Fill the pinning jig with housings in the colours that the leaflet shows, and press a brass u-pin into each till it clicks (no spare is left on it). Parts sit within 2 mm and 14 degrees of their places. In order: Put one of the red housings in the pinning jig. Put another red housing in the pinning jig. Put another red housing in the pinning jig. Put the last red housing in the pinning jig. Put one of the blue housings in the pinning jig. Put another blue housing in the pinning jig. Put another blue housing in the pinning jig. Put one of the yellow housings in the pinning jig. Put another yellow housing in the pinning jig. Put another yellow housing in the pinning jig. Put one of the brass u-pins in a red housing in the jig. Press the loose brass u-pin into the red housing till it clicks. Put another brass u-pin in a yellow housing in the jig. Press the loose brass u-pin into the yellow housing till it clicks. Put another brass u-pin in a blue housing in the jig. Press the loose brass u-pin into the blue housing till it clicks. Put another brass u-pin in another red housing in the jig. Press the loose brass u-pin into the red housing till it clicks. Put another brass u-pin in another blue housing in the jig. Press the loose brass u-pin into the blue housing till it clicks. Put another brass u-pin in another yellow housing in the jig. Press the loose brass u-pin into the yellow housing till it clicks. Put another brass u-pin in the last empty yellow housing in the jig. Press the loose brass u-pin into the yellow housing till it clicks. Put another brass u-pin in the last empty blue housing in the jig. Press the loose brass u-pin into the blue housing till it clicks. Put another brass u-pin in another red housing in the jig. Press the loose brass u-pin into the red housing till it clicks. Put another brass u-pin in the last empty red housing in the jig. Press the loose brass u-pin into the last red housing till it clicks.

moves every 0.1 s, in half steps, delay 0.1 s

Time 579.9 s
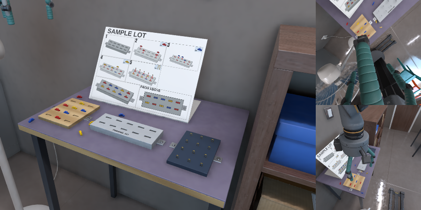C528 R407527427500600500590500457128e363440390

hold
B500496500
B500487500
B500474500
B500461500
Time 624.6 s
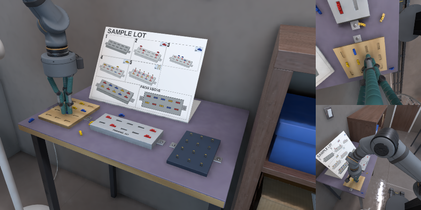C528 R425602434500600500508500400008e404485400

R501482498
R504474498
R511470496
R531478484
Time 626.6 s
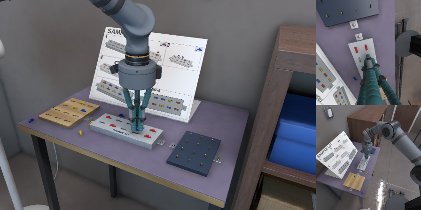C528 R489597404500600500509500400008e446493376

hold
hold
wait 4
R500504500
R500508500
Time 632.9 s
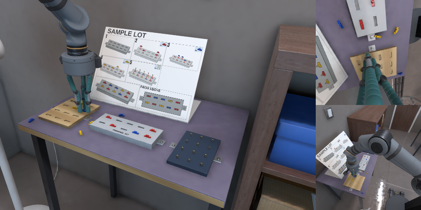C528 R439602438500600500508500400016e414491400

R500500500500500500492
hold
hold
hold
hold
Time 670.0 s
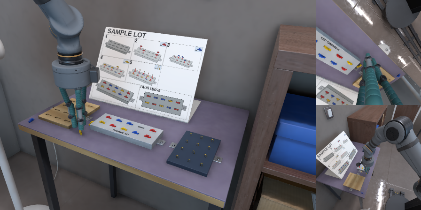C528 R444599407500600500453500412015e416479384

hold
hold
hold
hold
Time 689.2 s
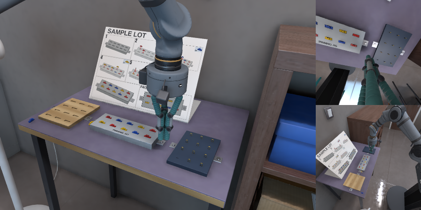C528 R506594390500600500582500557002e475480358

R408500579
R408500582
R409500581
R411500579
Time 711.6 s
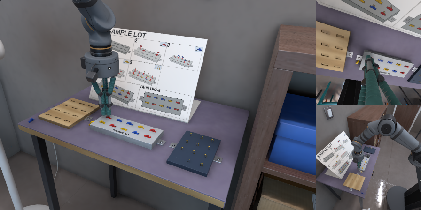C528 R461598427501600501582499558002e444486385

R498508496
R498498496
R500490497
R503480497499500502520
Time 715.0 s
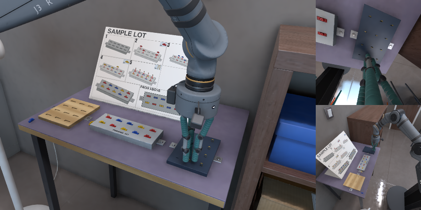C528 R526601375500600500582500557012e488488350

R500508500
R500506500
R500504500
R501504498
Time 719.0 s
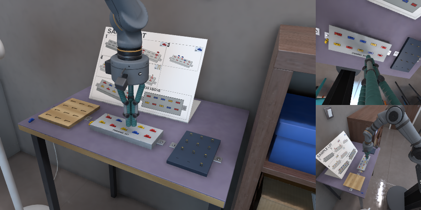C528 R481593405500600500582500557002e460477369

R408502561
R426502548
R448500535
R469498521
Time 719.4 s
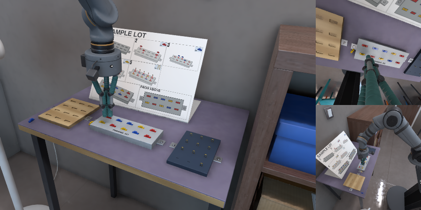C528 R463593417501600500582500557002e447478378

R485500511
R495500503
hold
hold
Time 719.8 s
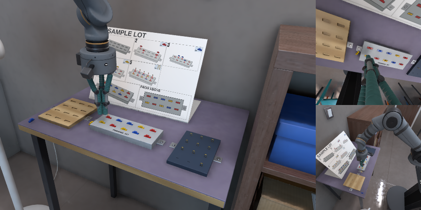C528 R460593419500600500582500557002e444478380

hold
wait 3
R498506496
R498514493
R498516493
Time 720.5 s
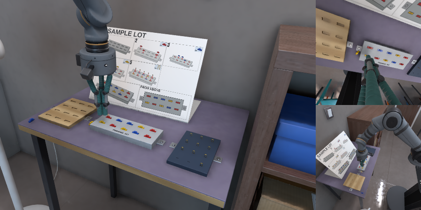C528 R460594418500600500582500557002e444478379

R498514496
R498512499
R500508500
R500506500
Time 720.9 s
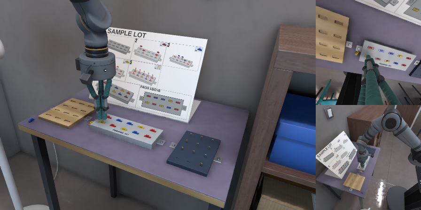C528 R459597417500600500582500557002e444479380

R500506500
R500506500
R500504500
R500504500
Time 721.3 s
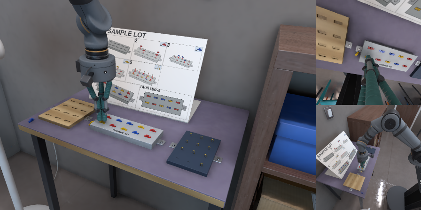C528 R459598417500600500582500557002e444480381

R500504500
R500504500
hold
hold
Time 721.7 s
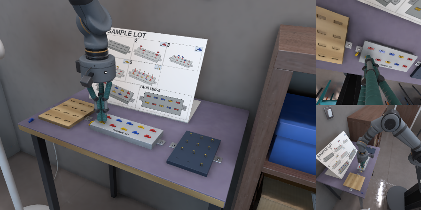C528 R459598417500600500582500557002e444480381

R500498500
R500494500
R500494500
R498494499
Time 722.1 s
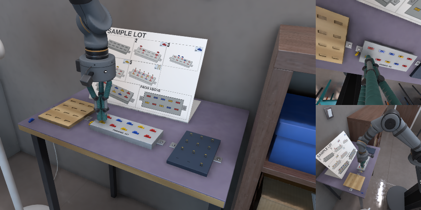C528 R459598417500600500582500557002e444480381

hold
R500500500
R502504501
R502506501
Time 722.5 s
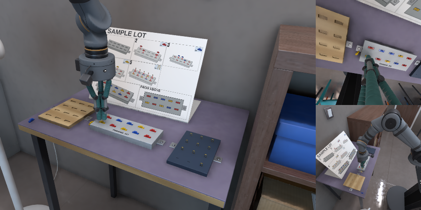C528 R459597417500600500582500558002e444479380

R500504500
R500504500
R500504500
R500504500
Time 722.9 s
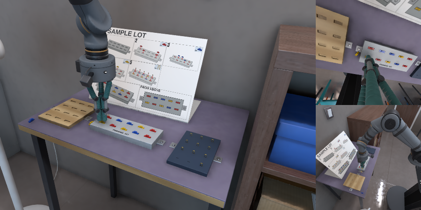C528 R459598417500600500582500557002e444480381

R500504500
hold
hold
R500498500
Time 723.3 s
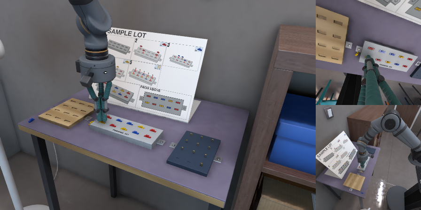C528 R459598417500600500582500557002e444480381

R500494500
R500492500
R498494499
hold
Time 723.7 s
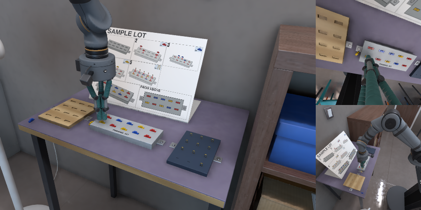C528 R459597417500600500582500557002e444480381

R500502500
R502504501
R500504500
R500504500
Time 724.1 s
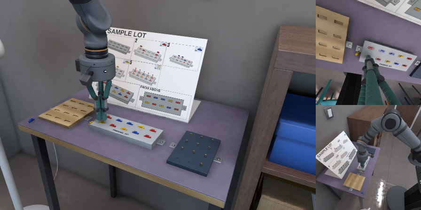C528 R459598417500600500582500557002e444480381

R500504500
R500504500
R500504500
R500504500
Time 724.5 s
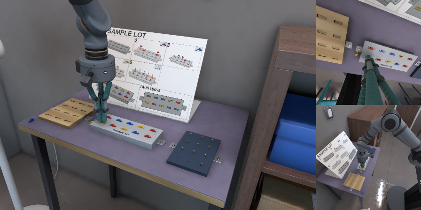C528 R459598417500600500582500557002e444480381

hold
hold
hold
R500498500
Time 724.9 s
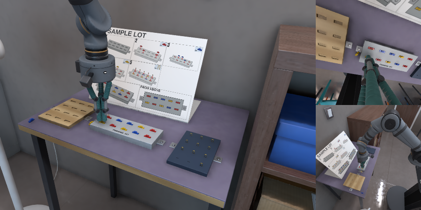C528 R459598417500600500582500557002e444480381

R500494500
R500490500
R500486500
R503480505
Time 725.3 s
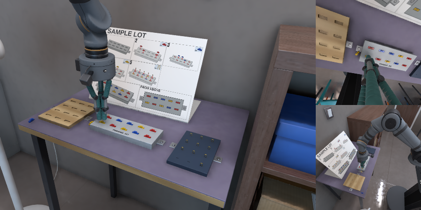C528 R459597417500600500582500557002e444479380

R505476509
hold
R500496503
R500500500
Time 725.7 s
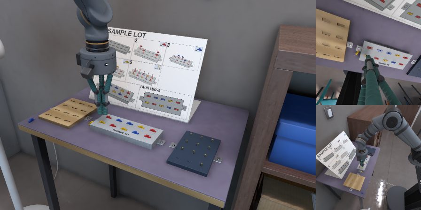C528 R460593419500600500582500557002e444478379

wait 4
R500506497
R498512493
R498516493
R498514496
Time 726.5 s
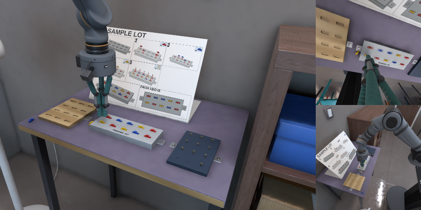C528 R460595418500600500582500557002e444478380

R498512499
R500510500
R500506500
R500504500
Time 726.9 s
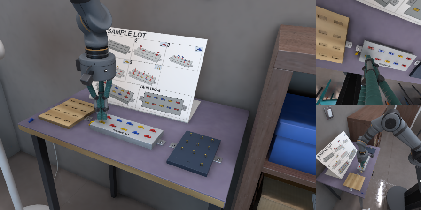C528 R460597417500600500582500557002e444480380

R500504500
R500506500
R500506500
R500504500
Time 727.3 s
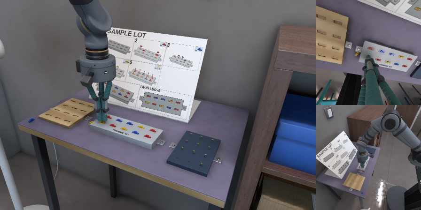C528 R460598417500600500582500557002e445480381

hold
R500504500
hold
hold
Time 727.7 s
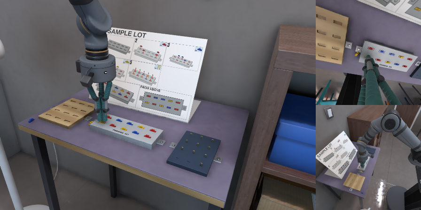C528 R460598417500600500582500557002e445480381

R500498500
R500494500
R500494500
R497494500
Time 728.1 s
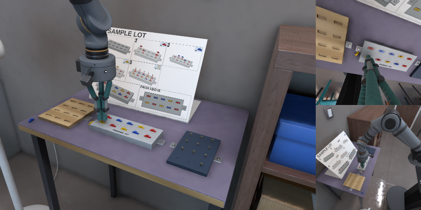C528 R460598417500600500582500557002e444480381

hold
R500502500
R500504500
R500504500
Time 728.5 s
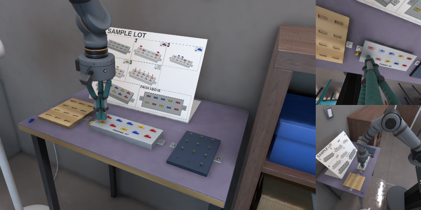C528 R459598417500600500582500558002e444480381

R500504500
R500504500
R502504501
R500504500
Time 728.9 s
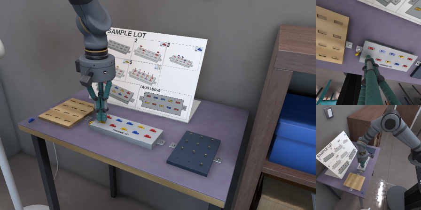C528 R459598417500600500582500557002e444480381

R500504500
hold
hold
hold
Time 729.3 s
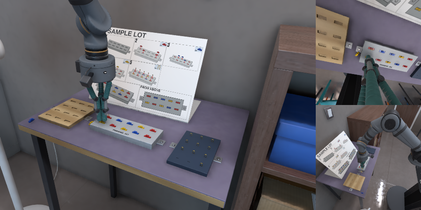C528 R459599418500600500582500557002e444480381

hold
R500498500
R500494500
R501492498
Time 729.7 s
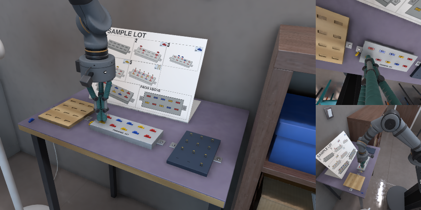C528 R459598418500600500582500557002e444480381

R500494497
R500498497
R500502500
R500504500
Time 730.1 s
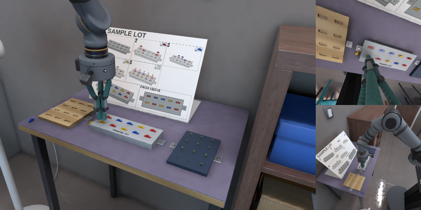C528 R459597417500600500582500557002e444479380

R500504500
R500504500
R500504500
R502504501
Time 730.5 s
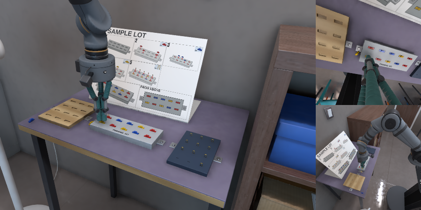C528 R459598417500600500582500557002e444480381

R500504500
R500504500
hold
hold
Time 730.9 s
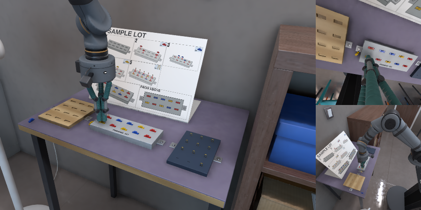C528 R459598417500600500582500557002e445480381

R500498500
R500494500
R500490500
R500486500
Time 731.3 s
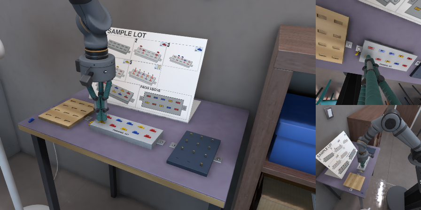C528 R459598417500600500582500557002e444480381

R503480505
R504478511
R504484508
hold
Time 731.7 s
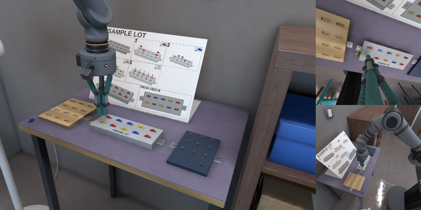C528 R460593419500600500582500557002e444478379

hold
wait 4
R497506497
R495514493
R495516493
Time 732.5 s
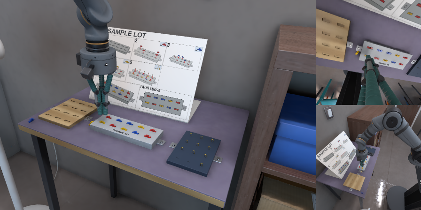C528 R460594418500600500582500557002e444478379

R498514496
R498510499
R500508500
R500508500
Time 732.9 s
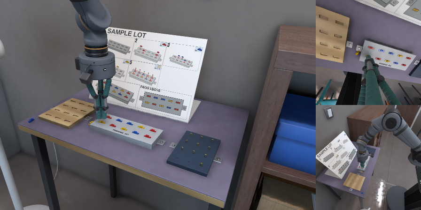C528 R459597417500600500582500557002e444479380

R500506500
R500504500
R500504500
R500506500
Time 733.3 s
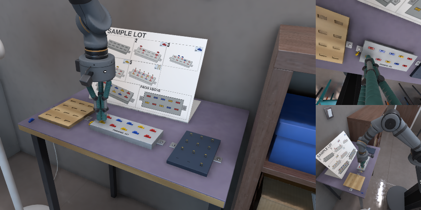C528 R459598417500600500582500557002e444480381

hold
R500502500
hold
hold
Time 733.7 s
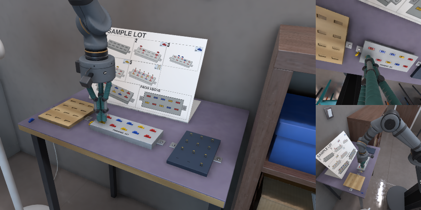C528 R459599417500600500582500557002e444480381

hold
hold
R500500500500502500510
R500500500500502500507
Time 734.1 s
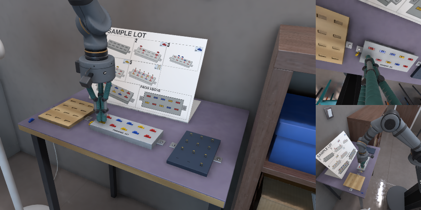C528 R459599417500600500582500557002e444480381

hold
hold
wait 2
R500494500
R500486500
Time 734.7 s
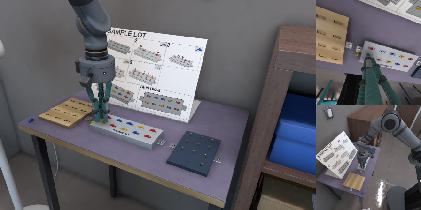C528 R459599417500600500582500557013e444480381

R499486502
R496492502500500500487
R492498504
R489500504
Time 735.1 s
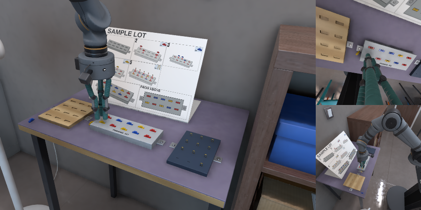C528 R458596418500600500582500557009e443479380

R493504502
R497508500
R500510500
R500510500
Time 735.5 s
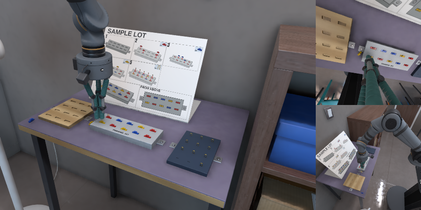C528 R457597418500600500582500557002e443479381

R500510500
R498514499
R498518499
R497520497
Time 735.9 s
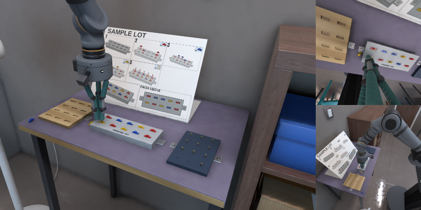C528 R457598418501600501582499557002e443480381

hold
hold
hold
hold
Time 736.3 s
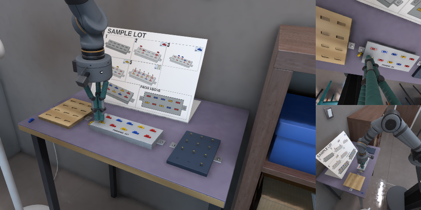C528 R457598418501600501582499557002e443480382

R497508497
R497500497
R498490499
R503482497499500502520
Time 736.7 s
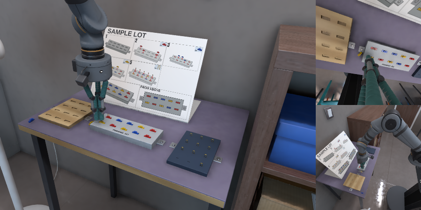C528 R457598418500600500582500557002e442479381

R516482490
R532490480
R559498463
R585500448
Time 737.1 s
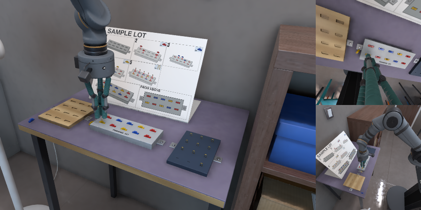C528 R460595416500600500582500557014e445478379

R599500437
R605500434
R605500434
R606500435
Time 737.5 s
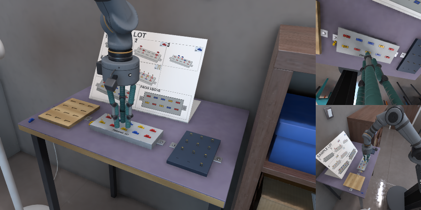C528 R483595401500600500582500557022e463477367

R605500436
R608500433
R605500434
R603500435
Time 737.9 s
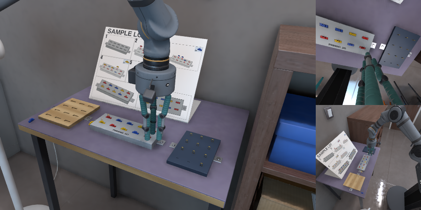C528 R504595389499600500582501557022e474480359

R597500440
R590500445
R573500456
R552502468
